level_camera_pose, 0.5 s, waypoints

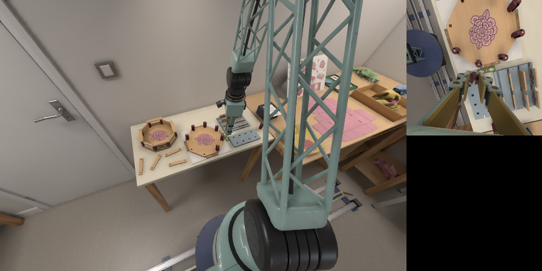R 151 671 588, 1 100 1, 2 -1 100, 21. Camera 807, 0 78 63, 100 0 0
R538668397501600501502499600021

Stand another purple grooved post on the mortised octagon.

R507672376500600500471500596000
